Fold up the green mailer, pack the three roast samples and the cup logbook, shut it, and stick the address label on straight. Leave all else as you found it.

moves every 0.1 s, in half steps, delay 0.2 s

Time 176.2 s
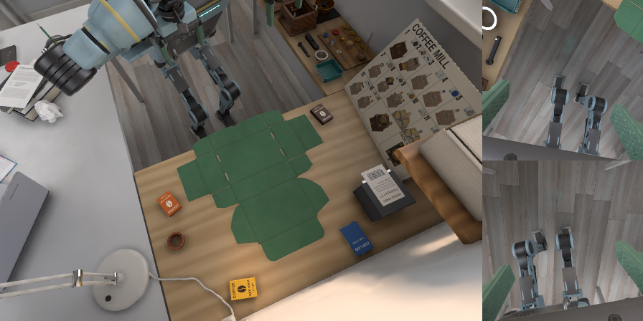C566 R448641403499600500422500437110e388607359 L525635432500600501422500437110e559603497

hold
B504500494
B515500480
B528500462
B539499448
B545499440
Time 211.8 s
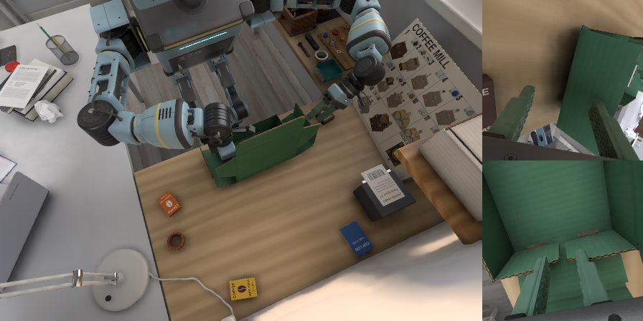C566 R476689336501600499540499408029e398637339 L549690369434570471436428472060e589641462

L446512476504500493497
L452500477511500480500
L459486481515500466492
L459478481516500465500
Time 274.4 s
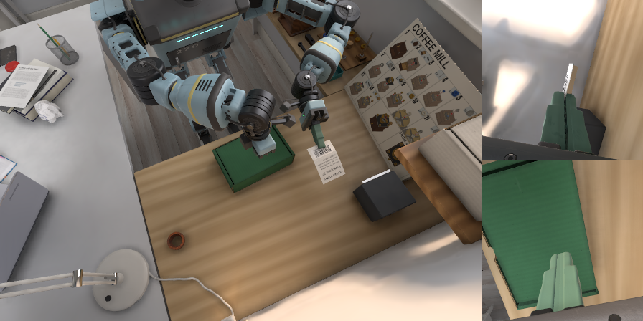C566 R501670330500600500545500411000e432625363 L545669331516514402494599513000e579656449

L402502528500498500500e472512451
L406506527e466514450
L411510526500498500500e462520449
L415518525e456526450
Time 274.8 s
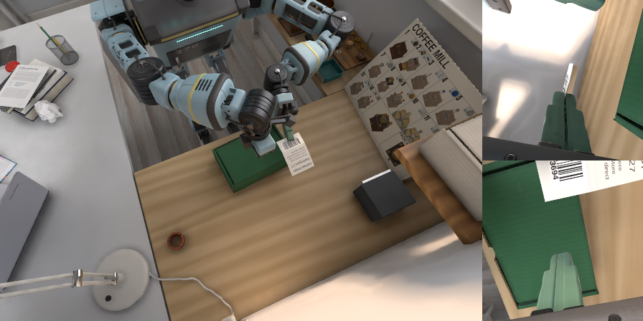C566 R501670330500600500545500411000e432625363 L523668338517514402494599513000e574659441

L417524523500498500500e453530451
L419524524e449532454
L424524522500498500500e448528456
L454514513e467518474
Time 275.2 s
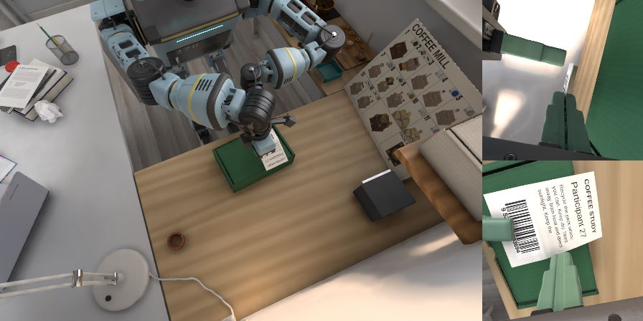C566 R501670330500600500545500411000e432625363 L504671344518513403494599512000e564664430

L485506503
hold
L500500500
hold
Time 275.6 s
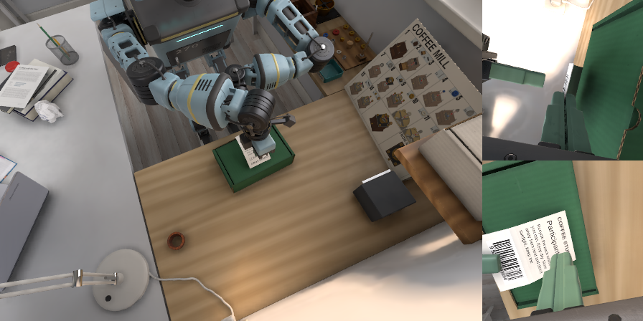C566 R501670330500600500545500411000e432624363 L494675347519513403494599512000e557669424

hold
hold
L498500500
hold
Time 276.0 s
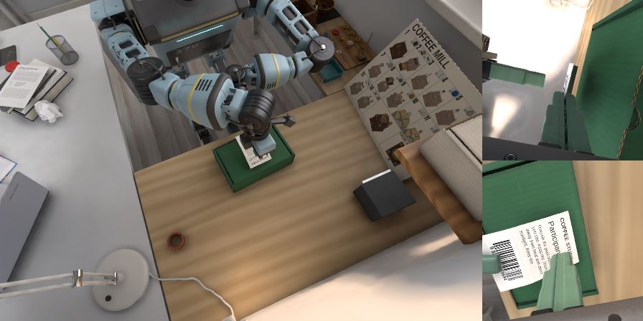C566 R501670330500600500545500411000e432625363 L494675347519513403494599512000e557669424

hold
hold
R500508500 L500510500500498500500
R500518500500498500500 L500520500500496500500
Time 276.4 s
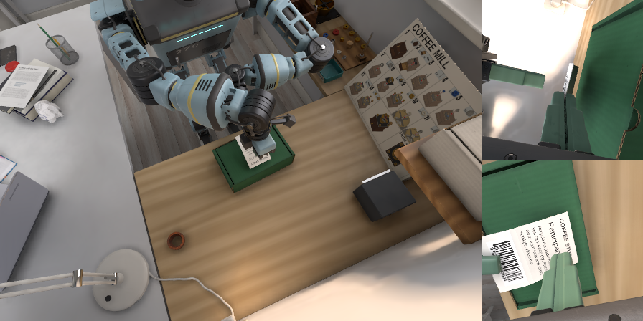C566 R501670330500600500545500411000e432625363 L494675347519513403494599512000e557669424

R502522498 L500522500
R502522498 L502520500
R502522500 L500518502
R500522500e497502497 L499518504
